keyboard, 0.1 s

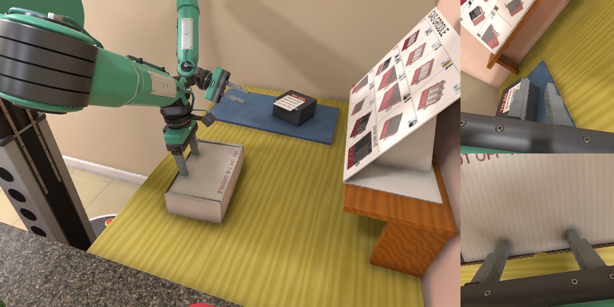R -111 534 656, 14 99 -3, -24 0 -97, 80. L 45 474 926, 91 24 -35, -38 83 -40, 22. Base. Camera 617, 0 61 79, 100 0 0

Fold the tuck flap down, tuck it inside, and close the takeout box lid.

R> r6 L> d14 r1 w14 i3 e3 l4
